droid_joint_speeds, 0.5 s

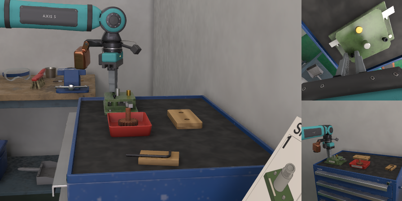R joints 3 4 89 0 87 -161, 700 -39 1021, 1 0 -100, -38 -92 0, 16. Camera 494 -1310 1277, 25 94 -23, 97 -25 1

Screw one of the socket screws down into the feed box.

[0.00, 0.00, -0.01, 0.00, 0.01, 0.07, 1.00]
